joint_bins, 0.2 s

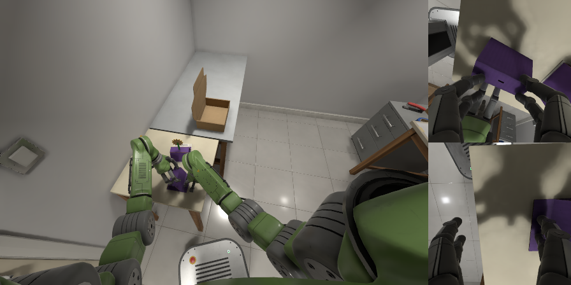R joints -28 1 31 58 143 111 104, 452 -2 17, -1 -3 -100, 38 93 -3, 126, tips 18 -74 147, 18 74 146, -18 75 147, -18 -74 147. L joints 0 5 33 60 154 130 -39, 503 115 85, -11 -34 -93, 99 6 -14, 58, tips 18 42 146, 18 -32 144, -18 -41 147, -18 37 146. Torso joints 771. Base. Camera 102 -14 850, 59 -12 -80, -20 -98 0

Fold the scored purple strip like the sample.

128 128 128 128 127 128 128 255 128 128 128 128 128 128 128 127 128 128 128 128 128 128 130 128 126 133 125 133 128 128 128 128 128 128 128 128 128 128 128 128 128 128 128 128
